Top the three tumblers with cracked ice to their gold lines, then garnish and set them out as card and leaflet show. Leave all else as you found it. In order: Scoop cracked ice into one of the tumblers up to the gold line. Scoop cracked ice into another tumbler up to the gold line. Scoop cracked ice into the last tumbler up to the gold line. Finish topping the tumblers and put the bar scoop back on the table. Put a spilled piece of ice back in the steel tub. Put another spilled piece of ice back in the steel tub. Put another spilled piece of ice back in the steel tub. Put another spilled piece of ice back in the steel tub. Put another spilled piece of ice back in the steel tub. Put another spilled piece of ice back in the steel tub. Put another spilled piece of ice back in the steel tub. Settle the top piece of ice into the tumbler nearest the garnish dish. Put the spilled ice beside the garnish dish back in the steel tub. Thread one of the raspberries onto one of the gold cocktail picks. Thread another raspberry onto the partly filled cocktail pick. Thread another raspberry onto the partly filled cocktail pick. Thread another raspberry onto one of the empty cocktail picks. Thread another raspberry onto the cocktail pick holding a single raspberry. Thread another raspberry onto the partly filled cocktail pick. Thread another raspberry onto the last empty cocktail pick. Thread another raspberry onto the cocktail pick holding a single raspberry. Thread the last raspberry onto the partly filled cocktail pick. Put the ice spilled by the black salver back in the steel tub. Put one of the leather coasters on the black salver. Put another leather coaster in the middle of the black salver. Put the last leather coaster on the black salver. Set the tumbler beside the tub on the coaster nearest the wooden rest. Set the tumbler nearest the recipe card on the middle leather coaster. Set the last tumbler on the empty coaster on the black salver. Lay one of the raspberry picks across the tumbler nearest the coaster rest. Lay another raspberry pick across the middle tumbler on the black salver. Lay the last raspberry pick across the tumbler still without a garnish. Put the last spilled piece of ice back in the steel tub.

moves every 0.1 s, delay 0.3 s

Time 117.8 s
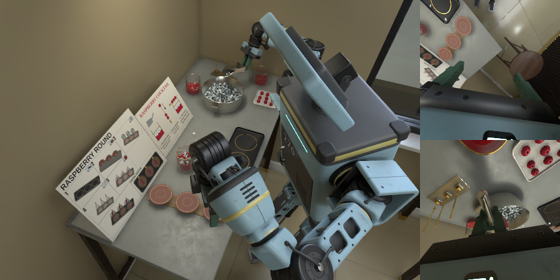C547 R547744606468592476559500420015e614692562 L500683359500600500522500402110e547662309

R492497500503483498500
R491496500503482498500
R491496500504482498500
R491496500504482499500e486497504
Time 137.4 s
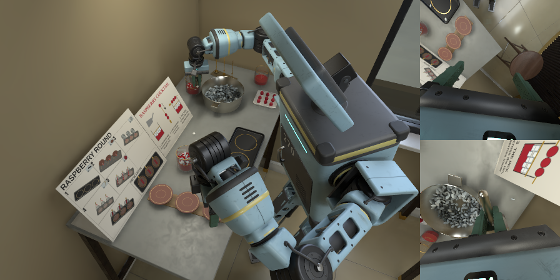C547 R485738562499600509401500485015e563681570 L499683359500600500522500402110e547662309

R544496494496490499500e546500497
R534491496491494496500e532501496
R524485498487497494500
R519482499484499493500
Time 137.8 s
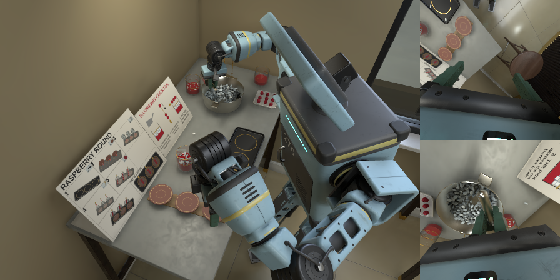C547 R506738558495599514405499468015e583681571 L500683359500600500522500402110e547662309

R517480500483500493500
R517480500483500493500
R516480500483500493500
R512484499487499495500e502494500
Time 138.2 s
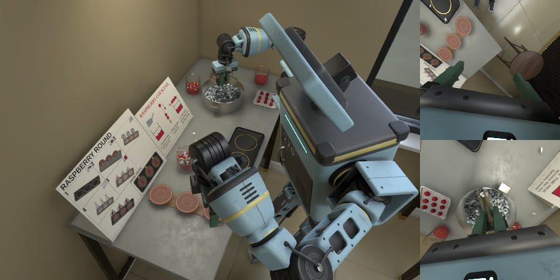C547 R519733557502600496407500462015e594682570 L500683359500600500522500402110e547662309

R508489499492499497500e502492500
R504494500496500498500
hold
hold
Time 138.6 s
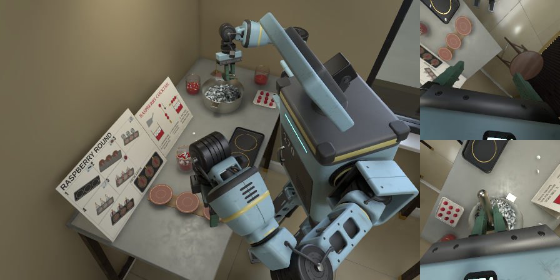C547 R525725557510596474407500462015e596680570 L500683359500600500522500402110e547662309

R500500500
hold
hold
R502508496499500499500
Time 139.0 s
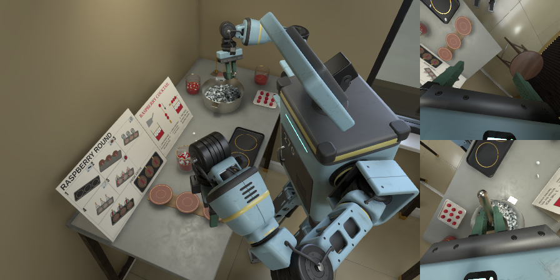C547 R527723557513594469408500462015e596679570 L500683359500600500522500402110e547662309

R504517491497500499500
R506526485495500498500
R507531483494500498500
R506528487494501498500
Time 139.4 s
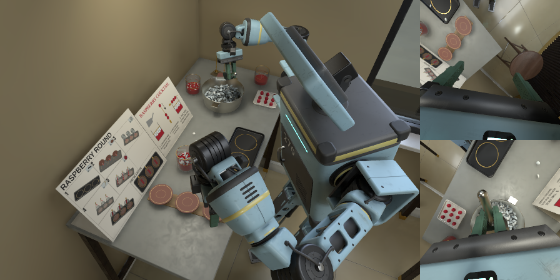C547 R527724557513594469408500462015e596679570 L500683359500600500522500402110e547662309

R503522494495501498500e498505500
R500516500496500498500e494506501
R498512503496500498500
R498510505496500499500
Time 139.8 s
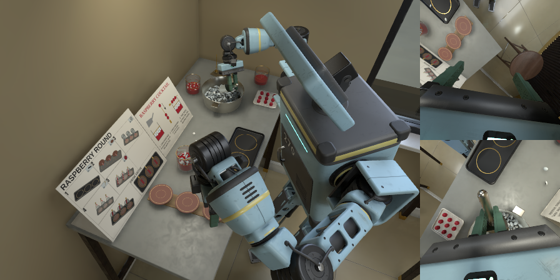C547 R530736550516591462408500462015e597680569 L500683359500600500522500402110e547662309

R498511506497500499500
R498510505498500499500
R497509505
R498508505
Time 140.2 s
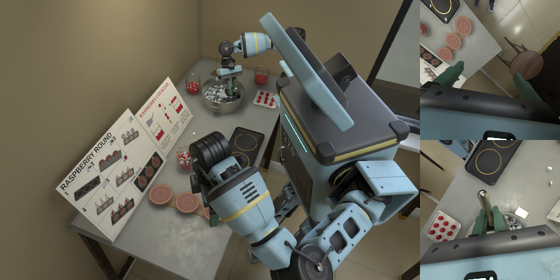C547 R530743550518587455407500462015e595682570 L500683359500600500522500402110e547662309

R498508505501500501500
R498508505502500501500
R498508504
R498507504502500500500
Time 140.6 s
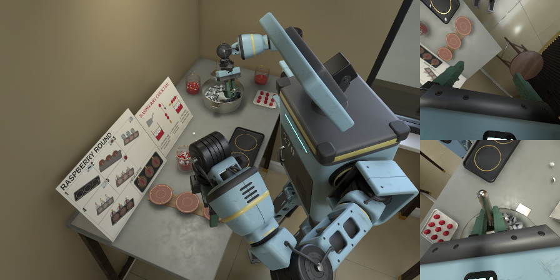C547 R529748553519586453407500462015e592682570 L500683359500600500522500402110e547662309

R498507505502500501500
R498507505504500502500
R498509507506500502500
R497511509508500503500
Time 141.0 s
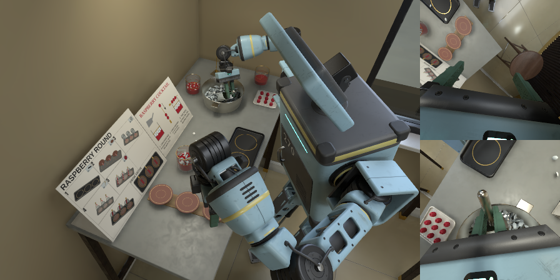C547 R528751555519587455408500462015e590682571 L500683359500600500522500402110e547662309

R497512510509500504500
R497512509509500504500e506502499
R497511509509501504500
R496510509509501504500
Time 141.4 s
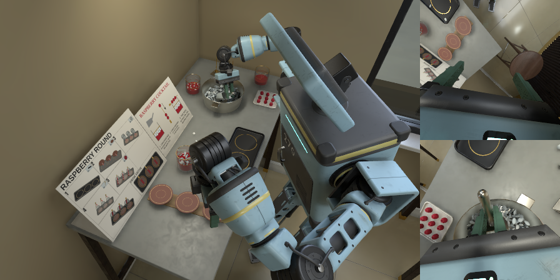C547 R527753557516591461408500462015e591681570 L500683359500600500522500402110e547662309

R496509509508500503500
R497508508507500503500
R498508507506500503500
R498507506505500502500
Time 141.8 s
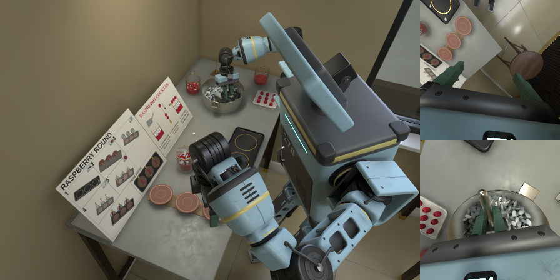C547 R525758561510597477407500462015e592681570 L500683359500600500522500402110e547662309

R498507506505500502500
R498507506505500502500
R498506505505500502500
R499503503504500501500
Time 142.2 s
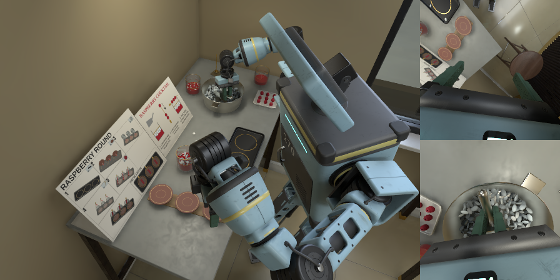C547 R524762564505599486408500462015e593681570 L500683359500600500522500402110e547662309

R499499501503501501500
R500494499504501502500
R501490498506500503500
R502489496509499504500e511499498
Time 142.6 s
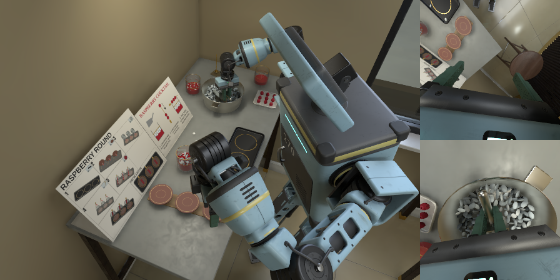C547 R523764566503600494408500462015e593680570 L500683359500600500522500402110e547662309

R503489495511500504500e511499498
R503490495514500505500e510497497
R502491495516500506500
R502489494517500507500
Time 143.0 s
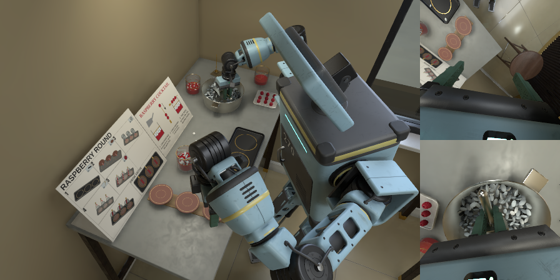C547 R524760565499600503408500462015e596679570 L500683359500600500522500402110e547662309

R503486493517500507500
R503486492517501506500e500500501
R498485491516502505500
R482487494511506504500
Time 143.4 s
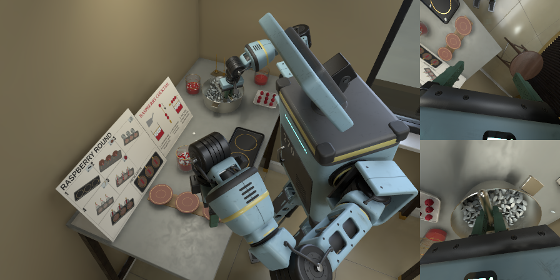C547 R524756563489596526408500462015e600677568 L499683359500600500522500402110e547662309

R467492499506510502500
R457495503502512500500
R454496504501512500500
R462497503501510500500
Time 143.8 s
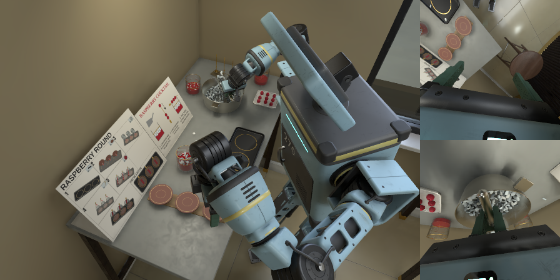C547 R522749559483587546406500466015e594678570 L500683359500600500522500402110e547662309

R474497501501507500500
R487498501500504501500
hold
hold
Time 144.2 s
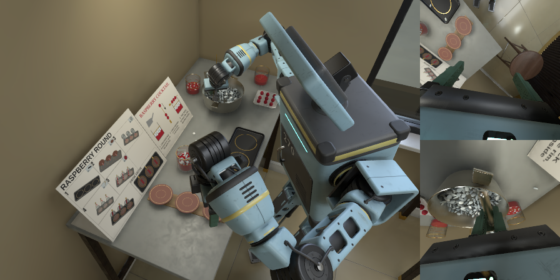C547 R504748561492586550401500484015e572681571 L499683359500600500522500402110e547662309

hold
hold
hold
R493499500499500499500
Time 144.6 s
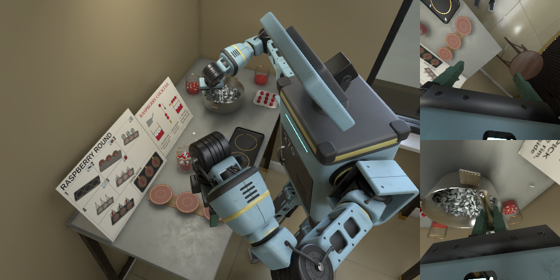C547 R500748561493586550401499487015e568681571 L500683359500600500522500402110e547662309

R484499499496500499500
R473500499493500499500
R466500499491500499500
R467498499490500500500
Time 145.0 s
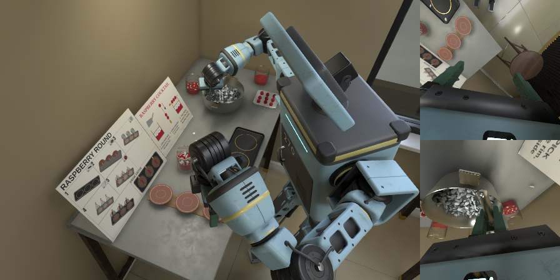C547 R499748561494587550401500487015e567681571 L500683359500600500522500402110e547662309

R475497500488500500500
R486495501487500499500
R495494501486500499500
R499492502485500499500
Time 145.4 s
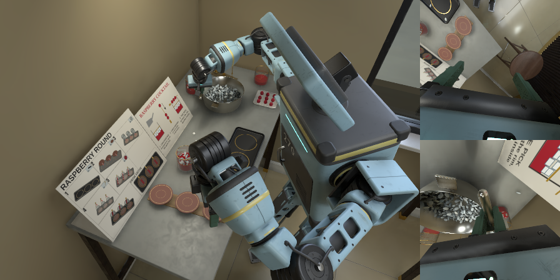C547 R488748560495592540401500487015e558682569 L500683359500600500522500402110e547662309

R500492503486499499500
R500492503487499498500
R500492503488500498500
R499492503489500499500
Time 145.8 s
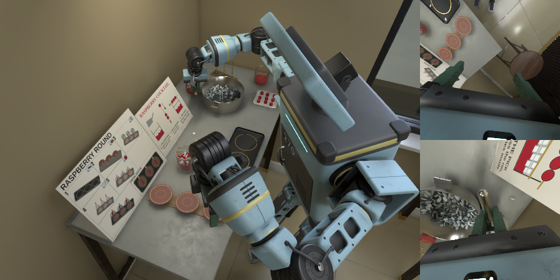C547 R482745561497599517401499488015e558681569 L500683359500600500522500402110e547662309

R499493504490500499500
R500494504491500498500
R500494504492500499500
R499494504493500499500
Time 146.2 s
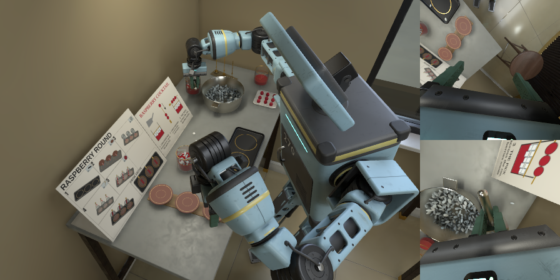C547 R482742562500600500401500487015e559681569 L500683359500600500522500402110e547662309

R499495503494500499500
R499496503494500500500
R500496503495500500500
R500496503495500499500
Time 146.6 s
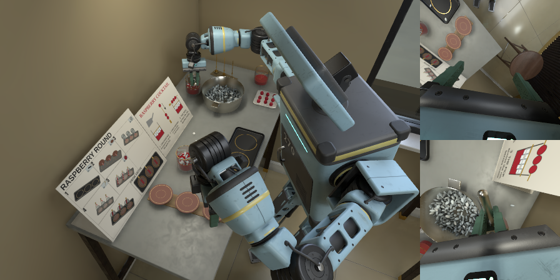C547 R482740564502599484401500487015e558681569 L500683359500600500522500402110e547662309

R499496503495500499500
R500496503495500499500
R500496503495500499500
R500496504495500500500
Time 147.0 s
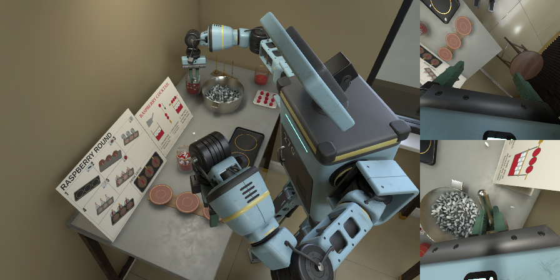C547 R482738566503597476401500487015e557681569 L500683359500600500522500402110e547662309

R500496504495500500500
R499496504494500499500
R499495504494500499500
R499495505494500499500
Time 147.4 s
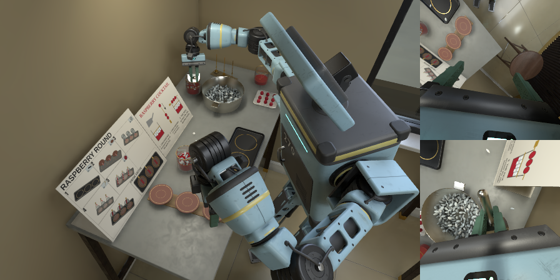C547 R482736567504595469401500487015e555681568 L500683359500600500522500402110e547662309

R499495505494500499500
R499496505493500499500
R500496505493500499500
R500496504495500499500
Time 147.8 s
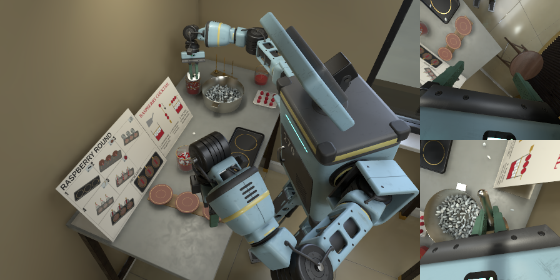C547 R482734569505591459401500488015e552681567 L500683359500600500522500402110e547662309

R499495504496500500500
R499496503497500500500
R500498502498500500500
hold
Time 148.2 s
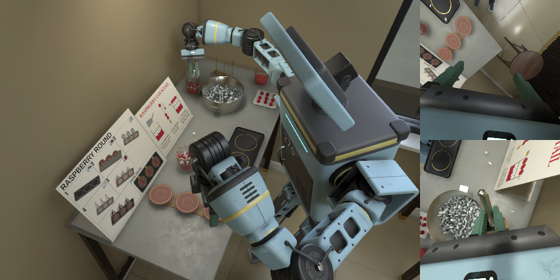C547 R481733571506587451401500488015e547681566 L500683359500600500522500402110e547662309

R500498499501500500500
R501499495507500500500
R502500492512500501500
R502500489515500502500
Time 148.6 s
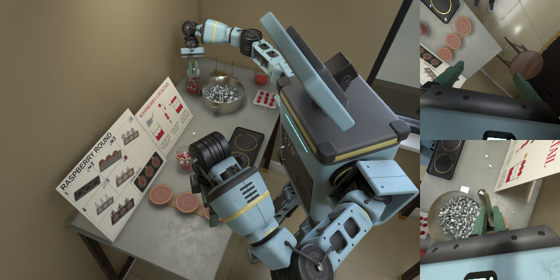C547 R481732572506585448401500488015e546681565 L500683359500600500522500402110e547662309

R502502488517500503500
R501505489518500503500
R501508490518500502500
R502511490519500502500e509504502 Le500499500
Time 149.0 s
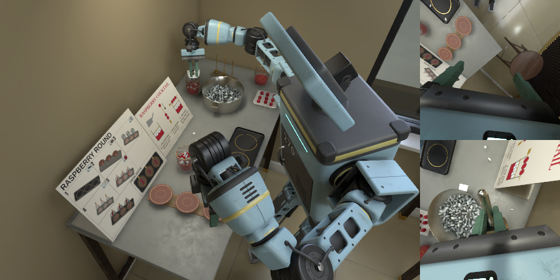C547 R482732569505592462401500487015e552680567 L500683359500600500522500402110e547662309

R502512490518501502500
R500510492516503502500
R500508495513506501500
R499505498508511500500
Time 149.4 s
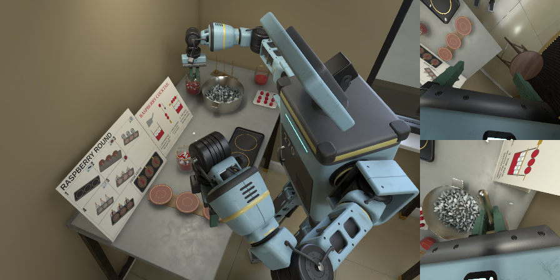C547 R482735564501599490401500487015e559681569 L500683359500600500522500402110e547662309

R499502501504515499500
R498501503502517500500
R498500503501518500500
R498500503501519500500
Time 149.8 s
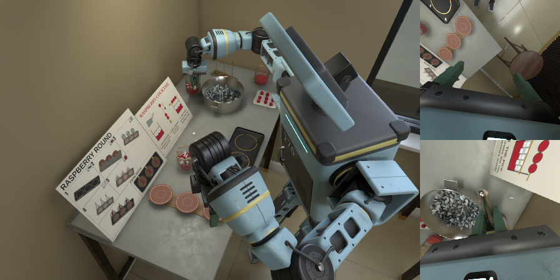C547 R482739562499600509400500497015e558681569 L500683359500600500522500402110e547662309

R498500503501519499500
R498500504501519499500
R498500503501519500500
R498500503501518500500
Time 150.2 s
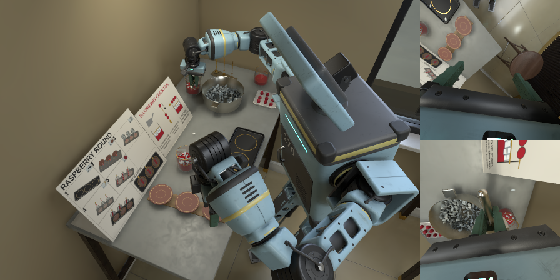C547 R482739563502599510402500521015e556681569 L500683359500600500522500402110e547662309

R498500503501518499500
R498501503501519499500
R498500503501518500500
R500498502500517501500
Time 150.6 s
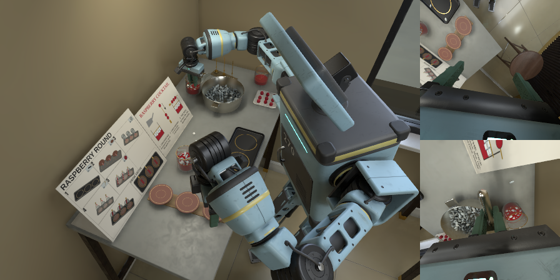C547 R480739564506599510414500552015e553681568 L500683359500600500522500402110e547662309

R504496501498515502500
R513491500494509506500
R521486499491504511500e542503511
R527482499489502514500e553508510
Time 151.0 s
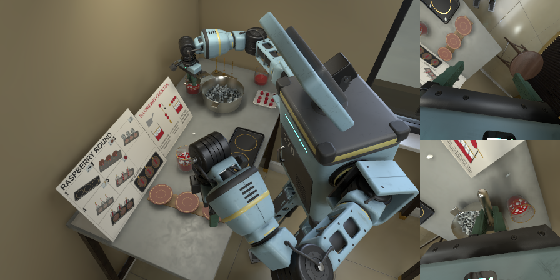C547 R480739565508599509432499573015e552681567 L499683359500600500522500402110e547662309

R529481498488500515500e555509506
R528480497488500515500e553509502
R527483498489500513500e548512497 Le497505500
R520483498491500511500e535511496
